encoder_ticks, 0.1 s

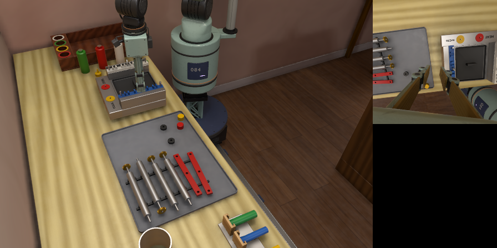R joints 28 24 113 -1 43 58, 609 -316 204, -1 -1 -100, -100 -7 1, 36. Torso joints 34. Base. Camera 1701 -249 980, -73 8 -68, 11 99 0
2370,2325,3330,2038,2543,2712,36,34,0,0,2048

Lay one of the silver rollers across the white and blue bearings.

2338,2360,3284,2050,2551,2849,36,34,0,0,2048
